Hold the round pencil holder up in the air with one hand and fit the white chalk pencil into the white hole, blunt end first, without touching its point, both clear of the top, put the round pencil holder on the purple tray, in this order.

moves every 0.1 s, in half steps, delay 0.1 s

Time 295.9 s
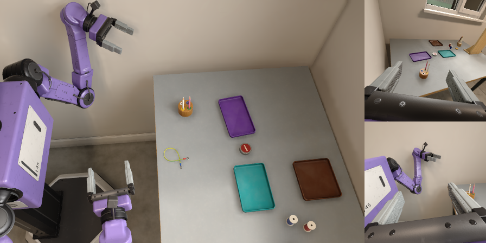C560 R448709335478507597598497522094e398715226 L449714462590529468467499406094e393772440

hold
B501500495
B503500481
L502500499 B506500463
R502500496 B508500447
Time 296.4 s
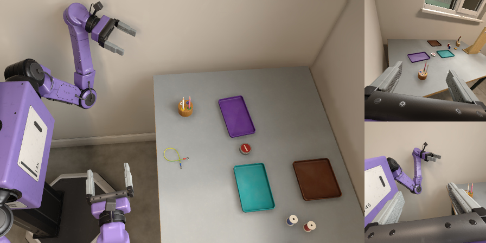C560 R448709332482507598598497519094e396715225 L453714459589529465464499407094e395772440

L503500495 B510499437
L502500496 B511499433
R499500498 B511499436
B509499444
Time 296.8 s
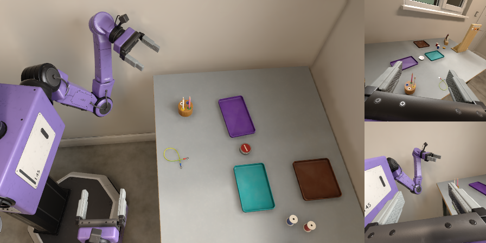C560 R446709315500507600600497500094e377715219 L475714439581529449447499415094e413772431

B507500456
B504500473
L498498504
R499500506 L497500505
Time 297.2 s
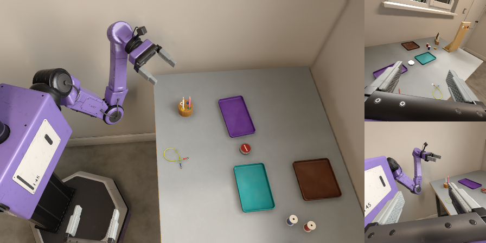C560 R444709304511507599599497489094e362715217 L486714424575529441438499421094e426772422

hold
hold
R502500499
hold
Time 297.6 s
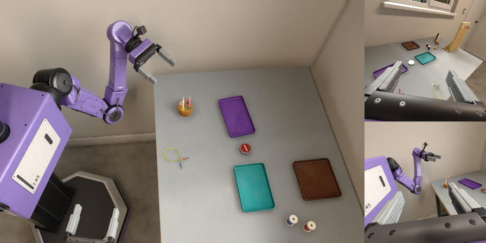C560 R444709305511507599599497489094e362715217 L486714425575529441438499421094e426772422

hold
hold
R505500512498500501500 L501514507501498502500
R511500522496502501500 L500532516504498505500
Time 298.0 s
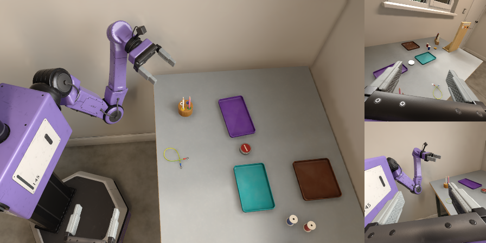C560 R444709305511507599599497489094e362715217 L486714425575529441438499421094e426772422

R518500540493504501500 L502556527506496508500
R523502553491504502500 L502576537506494511500
R529504569488506505500 L503596544507494512500
R535506580485506504500 L503610547509492514500
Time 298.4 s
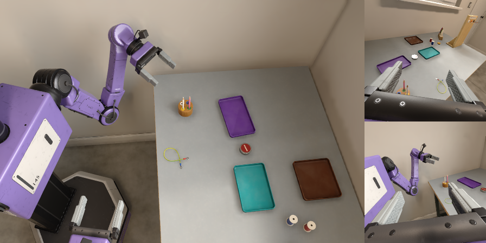C560 R447709312512511599599498488094e367718218 L486724430575534444441499420094e421775422

R539508587485508504500 L504618549511492514500
R540512592484508503500 L501620548511492514500
R541516593483508504500 L503620547511492514500
R540518592483508504470 L503620544509492514500e459512472
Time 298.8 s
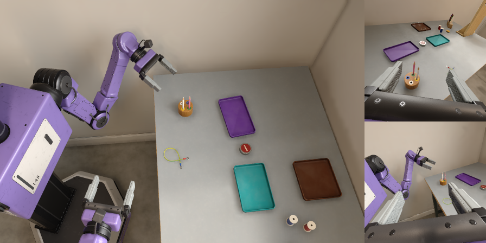C560 R454711327515520597599499484094e381720220 L487744438575543449444499417094e410779419

R540522589484508506500 L507622536507494512500e469510466
R539524585485508504460 L513620525506494511500
R534524576487508503469 L523608509506496508500
R530520564488508502468 L533590493
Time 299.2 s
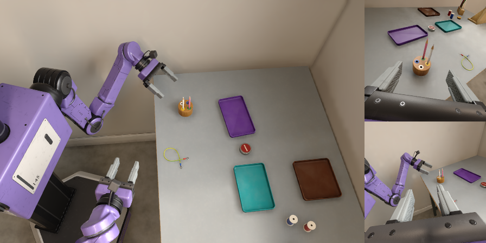C560 R461715342518530594598501481035e397718226 L488765444573550454447499415094e404781414

R522516549491506502500 L534566485
R515512534493504501500 L528544484
R508508519 L518524490
R504504507497502500500
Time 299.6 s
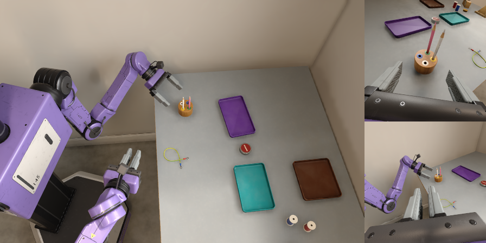C560 R465718351521535592598500478017e406714232 L494776442573551455448500415094e404781408

L502502499
hold
hold
L511506491
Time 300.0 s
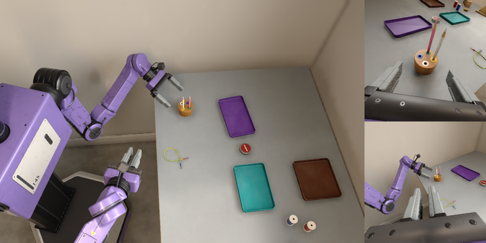C560 R465718351521535591597500477017e407713233 L494777442573552455448500415094e405781407

L524516482500498500500
L540524472
L547530469
L547530469
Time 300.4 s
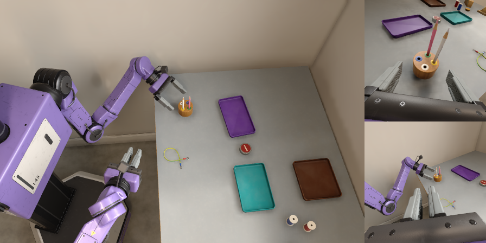C560 R465718351521535591597500477017e407713233 L499780439573551456448500414094e406781404

L544530471
L538526477
L532522482
L521514488
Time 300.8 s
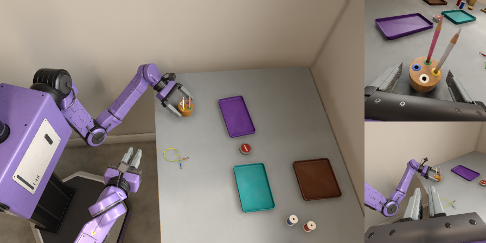C560 R465718351521535591597500477017e407713232 L506785434573552456448500414094e410779400

hold
hold
L500500500501500502460
L500500500501500502460
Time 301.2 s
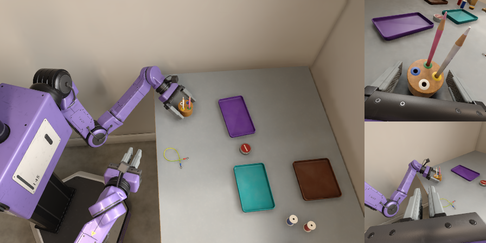C560 R465718351521535591597500477017e407713232 L508786433573552456448500414094e411779398

L500500500500500500460
L498500501500500500490
L498500501500500500490
L500500500500500500490
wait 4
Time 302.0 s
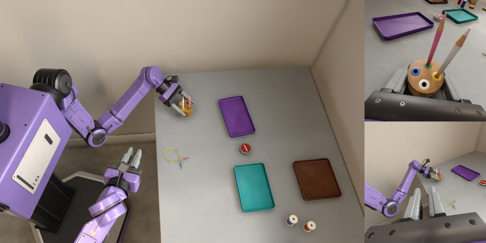C560 R465718351521535591597500477017e407713232 L508786433573552456448500414064e411779399

R505504509498500501500 L500484500
R509508521497502503500 L500468500
R516516538494504502500 L499444498
R522522552491504502500 L495432491500502500500
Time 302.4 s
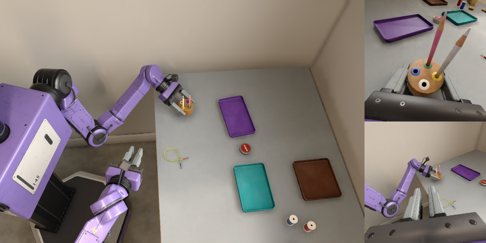C560 R466719353521536591597501477017e408713233 L508783433573552456449500414064e412779399

R530530564488506502500 L487422472500510500500
R532536573487506503500 L476420449500518500500
R535542580485508504500 L465426423500526500500
R536544582485508504500 L456434406500532500500
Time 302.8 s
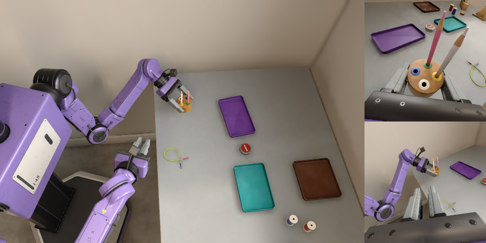C560 R471724364523543587597501474017e417709241 L506770427570552452444500417064e412779402

R537546579485508504500 L450450393500536500500
R534546576487508503500 L449462389498540501500
R531544568488508502500 L452478395497538500500
R526538556490508500500 L455492405497534500500
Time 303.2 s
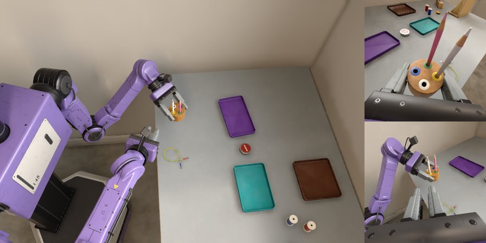C560 R477732378525550583595501470017e426705255 L498762410559553439428500430064e408780405

R520530543491506502500 L464500426499526498500
R514520530 L473502445499520498500
R508512516 L483502467
hold
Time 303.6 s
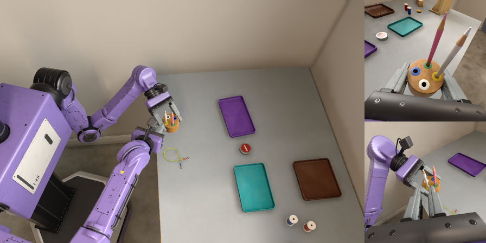C560 R480737385527554579594501467017e430704265 L492761398550552431419501442064e403781404

hold
R500500500 L500498500500502500500
L500498500
hold
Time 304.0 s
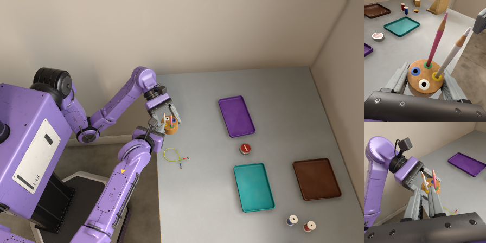C560 R481737386527554579594501467017e431704266 L491761396549552430418500443064e403781404

R500500503
R503508510499500498500
R507516521
R510526534500502497500 L500500500
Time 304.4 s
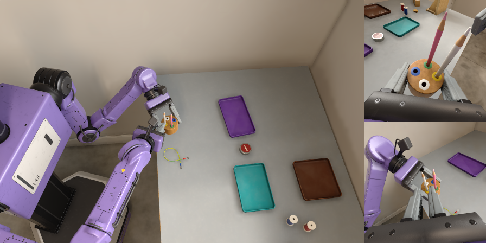C560 R481738387527555579594500467017e431704266 L491761396549552430418500443064e403781404

R513530538
R512530539
R512524534502500499500
R511520529
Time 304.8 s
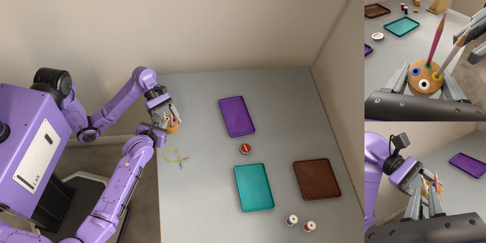C560 R483743393529554579594500466017e433706272 L491761396549552430418500443064e403781404

R509518526
R508516525
R508514522
R504510515
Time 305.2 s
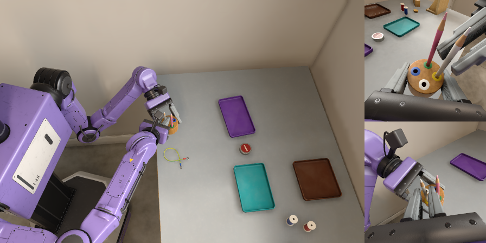C560 R485746398528554579594500467017e434709278 L491761396549552430418500443064e403781404

hold
hold
R500500500500500500483
hold
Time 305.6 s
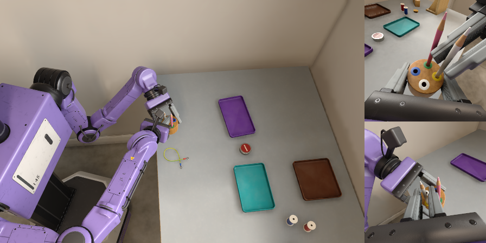C560 R485747399529554579594499467017e434710280 L491761396549552430418500443064e403781404

hold
hold
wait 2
R500486500
R500472500
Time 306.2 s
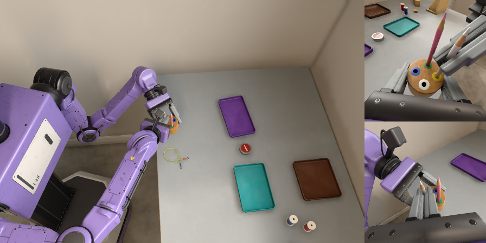C560 R485747399528554579594499467006e434710280 L491761396549552430418500443064e403781404

R500458500
R500454500
R501454507500502500500
R504462515500504500500
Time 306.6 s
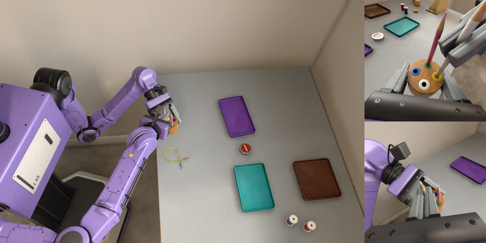C560 R485741399528554579594499467006e434707280 L491761396549552430418500443064e403781404

R507472528502506499500
R510490534502508499500
R507504530502508499500
R507514521
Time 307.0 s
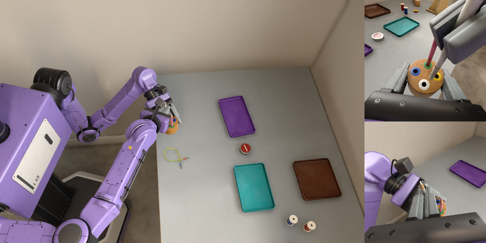C560 R487737404531554578593499463006e435704284 L491761396549552430418500443064e403781404

R502514509
hold
hold
hold
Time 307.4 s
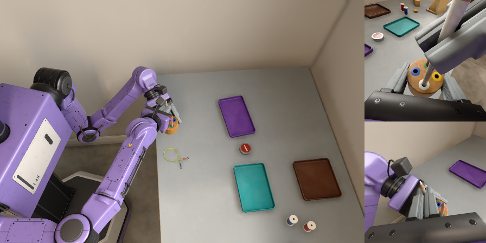C560 R487739406533553578592499462006e435704286 L491761396549552430418500443064e403781404

hold
R500500500
R500502500
R500506500
R500510500
R500512500
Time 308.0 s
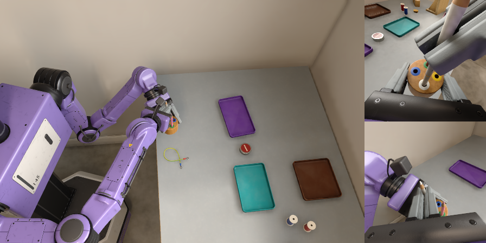C560 R487739406533553578592499462006e435704286 L491761396549552430418500443064e403781404

R500514500
R499516498
R500496500 L500500500
hold
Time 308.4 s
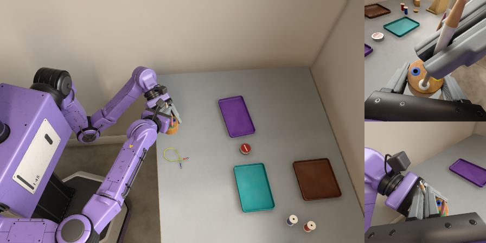C560 R487742406533553578592499462006e435706286 L491761396549552430418500443064e403781404

hold
hold
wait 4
R500502500
R500504500
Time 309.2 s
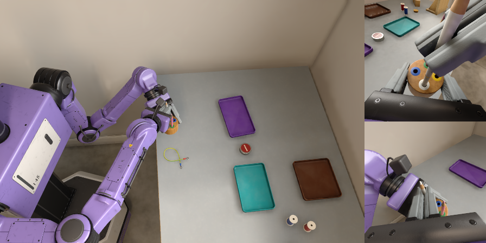C560 R487740406533553578592499462006e435705286 L491762396549552430418500443064e403781404

hold
R499506498
R499506498
R499510498
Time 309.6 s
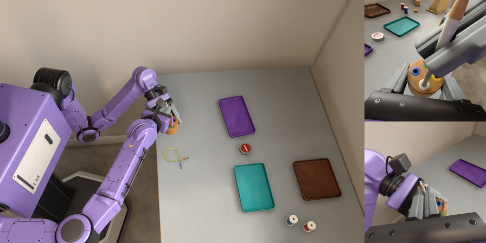C560 R487741406533553578592499462006e435705286 L491762396549552430418500443064e403781404

R500510500
R500512500
R500512500
R498514501
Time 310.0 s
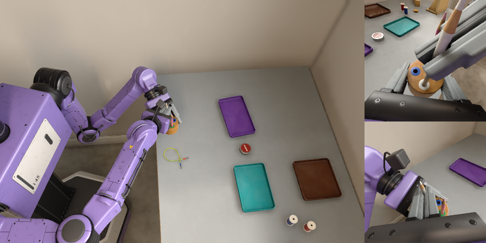C560 R487743406533553578592499462006e435706286 L491762396549552430418500443064e403781404

R500512500
R500512500
R500512500
R500512500
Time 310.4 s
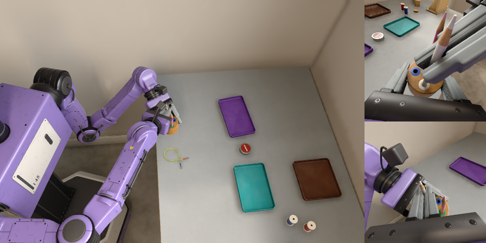C560 R487745406533553578592499462006e435707287 L491762396549552430418500443064e403781404

R500512500
R500512500
R499512498
hold
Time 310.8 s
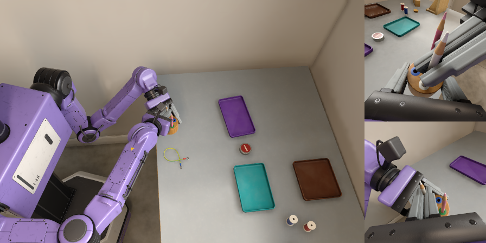C560 R487747406533553578592499462006e435708287 L491762396549552430418500443064e403781404

hold
R500502500
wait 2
R500502500498500501510
R500502500498500501508
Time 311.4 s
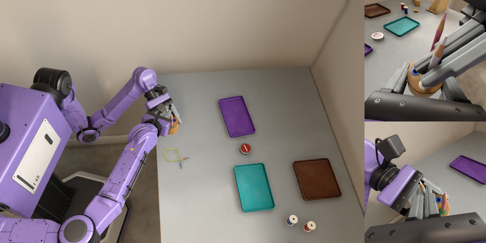C560 R487748406533553578592499462006e435709287 L491762396549552430418500443064e403781404

hold
hold
R497496497
R493488485
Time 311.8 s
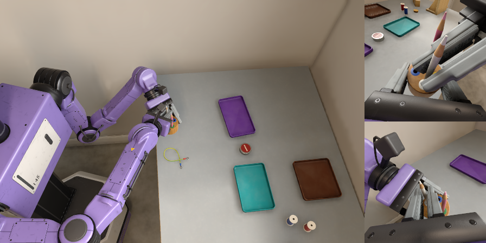C560 R487748406532554578592500462014e435709287 L491762396549552430418500443064e403781404

R487480472
R481470456
R477464447
R478464448
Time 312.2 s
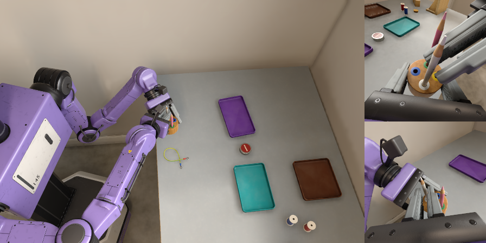C560 R486745402533554578592499462014e435707282 L491762397549552430418500443064e403781404

R482472460500500500500
R488482476
hold
hold
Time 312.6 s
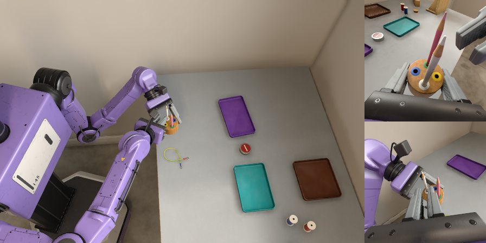C560 R482740394533554578592499461014e433703274 L491762396549552430418500443064e403781404

R500500500
hold
L503498500
L516500507
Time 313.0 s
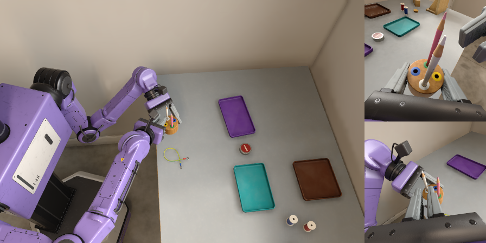C560 R482740394533554578592499461014e433703274 L491762396549552430418500443064e403781404

L538504515500498500500
L566508526500496500500
L589510535
L608512543500494500500
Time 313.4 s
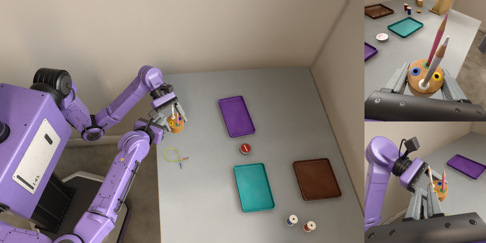C560 R482740394533554578592499461014e433703274 L499763399549552430418500443064e408780406

L620512548
L626514552500492500500
L627514553502492499500e597450513
L627514553502490499500e601438497
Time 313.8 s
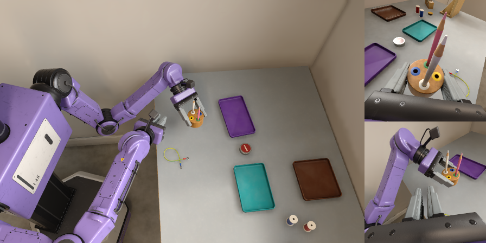C560 R482740394533554578592499461014e433703274 L519765407550552431419499441064e423775410

L627512553e608424486
L629512552502492499500e611408486
L627514550502492499500e605394499
L624518546502492499500e593388524
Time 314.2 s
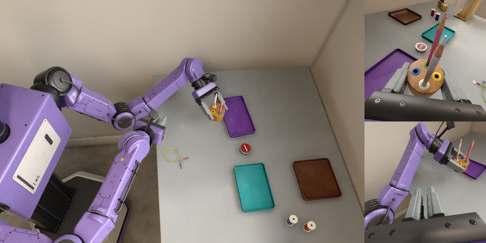C560 R482740394533554578592499461014e433703274 L541768416553551433422500438064e441763410

L614524543
L588538534502494499500
L560552526
L531556513
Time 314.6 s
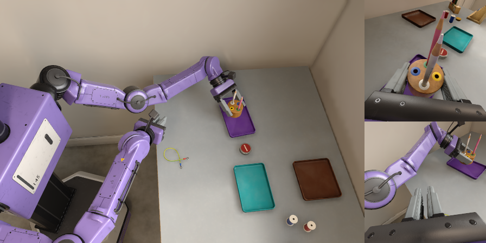C560 R482740394533554578592499461014e433703274 L560773423555551434423500436064e455744417

L514548504
L504530502
hold
hold
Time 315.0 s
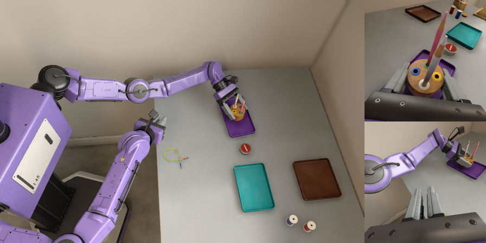C560 R482740394533554578592499461014e433703274 L562780424556551435424500435064e457738424

hold
L499500498
L499502498
L502506499
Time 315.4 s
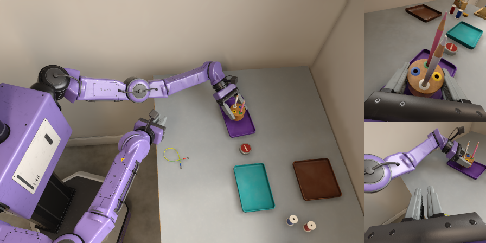C560 R482740394533554578592499462014e433703274 L562781424556551435424500435064e457738424

L503508500
L504508502
L503510500501498502500
L504510502
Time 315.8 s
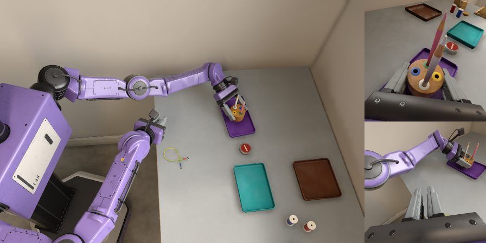C560 R482740394533554578592499462014e433703274 L563782424556551435424500435064e457736426

L503510500
L501510502500500500500e500468544
L498510501e498474535
L496510501e500494516
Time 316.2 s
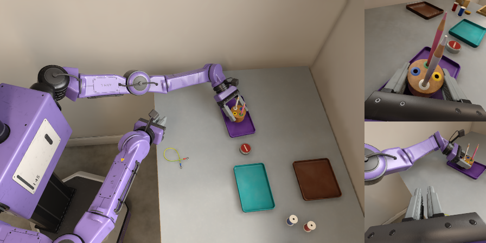C560 R482740394533554578592499462014e433703274 L563784424556552435424500435064e457733430

L496510498e499508496
hold
L499500498
Le499498506
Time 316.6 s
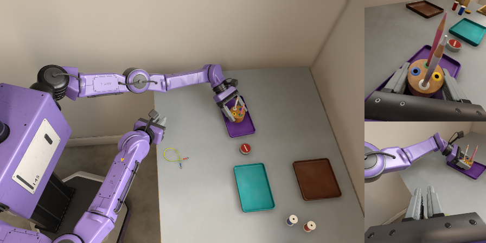C560 R482740394533554578592499462014e433703274 L563785424556552436425500434064e457733431

hold
L500502500
hold
hold
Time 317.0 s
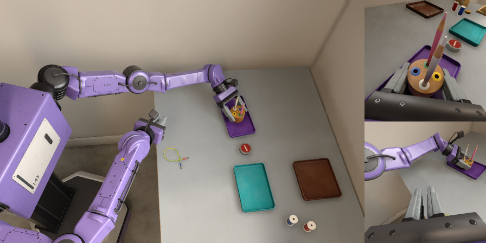C560 R482740394533554578592499462014e433703274 L563785424556552436425500434064e457732432

L499502498500500500511
L499504498e501500504
hold
hold
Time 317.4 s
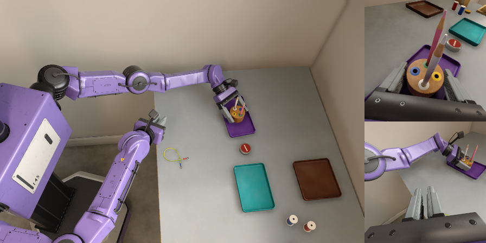C560 R482740394533554578592499462014e433703274 L563786424556552435424500434075e457732432

L498496501
L493490511e496536477
L485482520e489556462
L473472533e486566455
